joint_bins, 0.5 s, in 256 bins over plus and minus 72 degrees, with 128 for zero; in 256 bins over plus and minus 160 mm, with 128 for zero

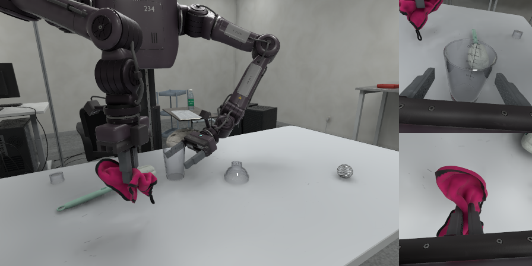R joints 88 15 -112 66 -69 7 94, 562 -93 118, 0 0 -100, -76 65 1, 7. L joints 55 54 -124 101 25 18 -131, 370 57 62, 30 -89 -34, -95 -32 1, 100. Torso joints 769. Base. Camera 1036 -98 336, -91 31 -27, 33 94 -2

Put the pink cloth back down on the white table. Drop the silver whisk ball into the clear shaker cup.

110 118 125 104 139 124 137 109 164 152 138 171 56 87 144 232 129 128 128 128
